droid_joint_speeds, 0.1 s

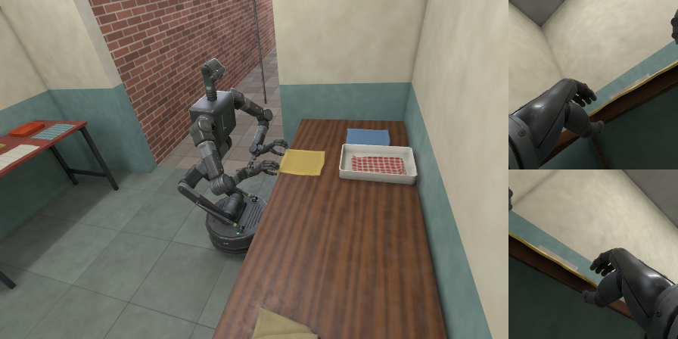R joints 40 38 -106 110 -78 -96 113, 402 -111 4, 94 5 -34, 34 0 94, 47, tips 15 16 124, 21 78 125, 4 78 125, -12 79 122, -28 81 109. L joints 41 37 -107 109 -78 -97 113, 402 108 2, 94 -5 -34, -34 1 -94, 47, tips 15 -16 124, 21 -78 125, 4 -78 126, -12 -78 122, -28 -80 110. Torso joints 251. Base. Camera 818 -1388 986, -33 75 -58, 94 31 -13

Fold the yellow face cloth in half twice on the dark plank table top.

[0.05, -0.01, 0.08, -0.05, 0.08, 0.10, 0.03, 0.51, 0.000, 0.000, 0.000, 0.000, 0.000, 0.000, 0.000, 0.000, 0.000, 0.000, 0.000, 0.000, 0.000, 0.000, 0.000, 0.06, 0.00, 0.07, -0.04, 0.07, 0.09, 0.03, 0.51, 0.000, 0.000, 0.000, 0.000, 0.000, 0.000, 0.000, 0.000, 0.000, 0.000, 0.000, 0.000, 0.000, 0.000, 0.000, -0.001, 0.000, 0.000, 0.00]
